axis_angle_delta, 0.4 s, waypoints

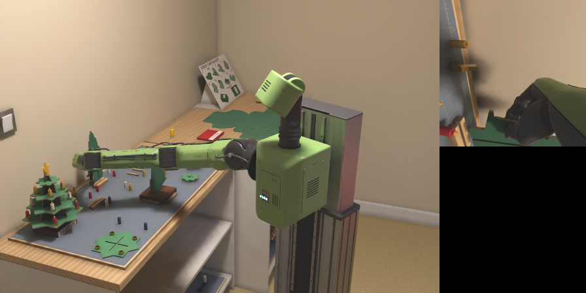R 276 -848 119, -69 -48 -54, 51 -85 10, 0, tips 14 42 124, 24 54 125, 6 55 125, -10 43 56. Base. Camera 1110 849 949, -62 -68 -38, -73 68 -1

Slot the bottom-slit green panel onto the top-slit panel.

position: -0.3 -0.3 12.4; rotation: -0.82 0.57 -0.09 1.8; thumb: 0.8 4.5 -3.1; index: -0.7 -2.4 -1.3; middle: -0.1 -2.3 -1.5; ring: 0.0 0.0 0.0
base: 0.0 0.0 0.0
